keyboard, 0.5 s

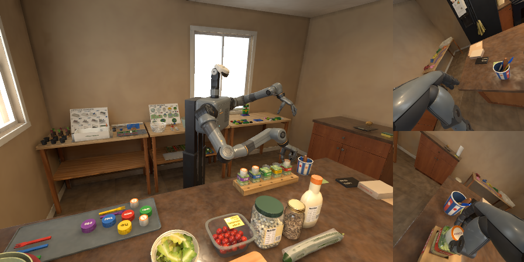R 605 572 1126, 1 100 1, 99 -1 17, 33, tips 17 21 124, 26 70 125, 6 71 124, -14 42 56. L 727 343 1491, 0 100 -1, -87 1 50, 96, tips 17 13 122, 29 -106 123, 6 -107 125, -18 -107 121. Base. Camera 701, 0 32 95, 100 -1 0

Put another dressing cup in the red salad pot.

R> a31 r32 s25 e4 z11 thumb 0 -10 0 index 1 9 0 middle 0 9 0 ring 0 -1 1
